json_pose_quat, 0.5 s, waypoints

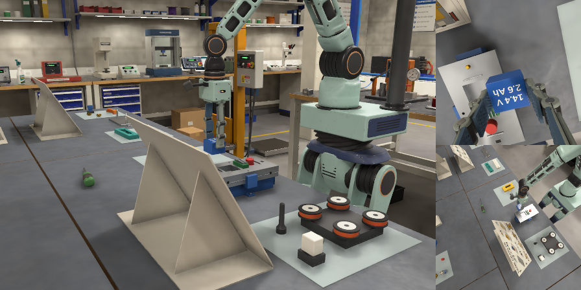R 449 -116 151, 0 -1 -100, -5 -100 1, 54. Base. Camera 1080 872 442, -53 -81 -26, -84 55 0
{"arm": {"position": [0.449, -0.116, 0.151], "rotation": [0.003, 1.000, -0.026, 0.002], "gripper": 0.054}, "base": [0.000, 0.000, 0.000]}

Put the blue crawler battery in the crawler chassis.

{"arm": {"position": [0.441, -0.050, 0.123], "rotation": [-0.001, 1.000, -0.006, -0.001], "gripper": 0.044}}
